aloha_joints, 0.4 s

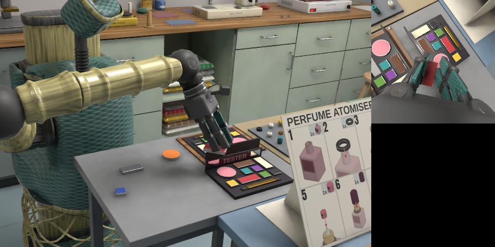R joints 120 18 96 117 96 75 67, 538 207 91, 37 34 -86, 61 -79 -4, 25. Torso joints 266. Camera 1392 -482 641, -76 50 -42, 54 84 5
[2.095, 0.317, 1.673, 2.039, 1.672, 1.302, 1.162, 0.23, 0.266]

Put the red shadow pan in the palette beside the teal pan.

[2.042, 0.241, 1.746, 2.040, 1.722, 1.216, 0.959, 0.21, 0.267]
